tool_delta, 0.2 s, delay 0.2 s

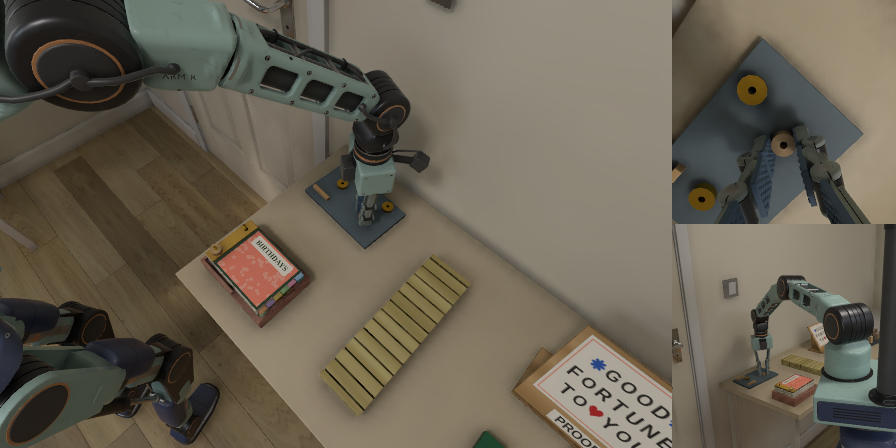R 68 644 419, 0 100 0, 17 0 -99, 21. Base. Camera 676, 1 86 52, 100 -2 0

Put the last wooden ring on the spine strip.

R500500491500500500492 B500500500
